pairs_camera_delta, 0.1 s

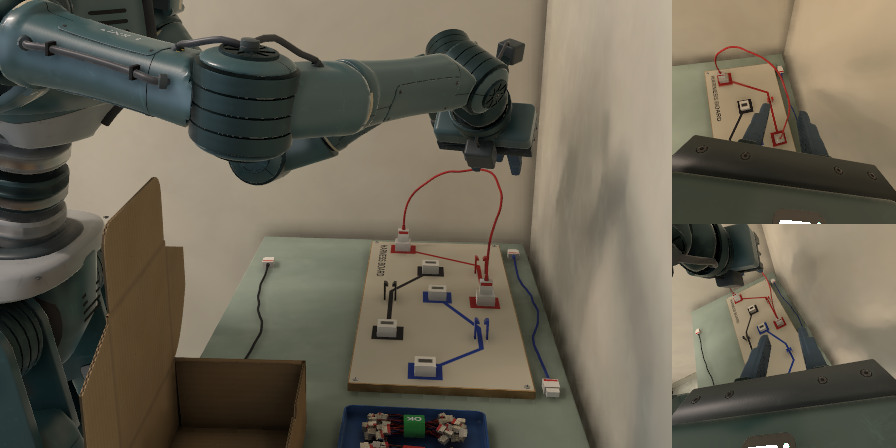R 203 -78 1097, 29 37 89, 93 12 -35, 39. L 225 -112 1320, 33 52 78, 87 16 -47, 39. Base. Camera 1335, 0 -95 -31

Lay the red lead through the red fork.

R: position x=-4 y=+19 z=+26 rotation rx=+0.5 ry=+0.0 rz=+0.0 | L: position x=+12 y=-8 z=+23 rotation rx=-6.0 ry=-9.7 rz=-7.4
